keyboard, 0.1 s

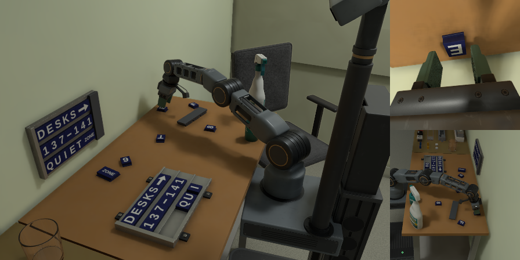R -149 644 1416, -28 95 11, -36 0 -93, 48. Base. Camera 690, 0 49 87, 100 0 0

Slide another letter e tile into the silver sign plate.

> a2 f3 w1
